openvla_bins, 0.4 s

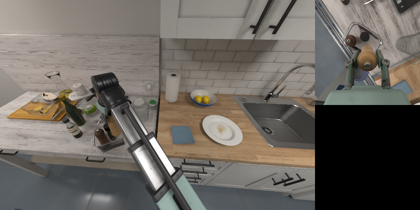R -245 60 537, -29 58 76, 54 -56 63, 45. Base. Camera 600, 0 -75 -66

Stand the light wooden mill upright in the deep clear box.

127 161 157 128 128 128 94 128 128 128
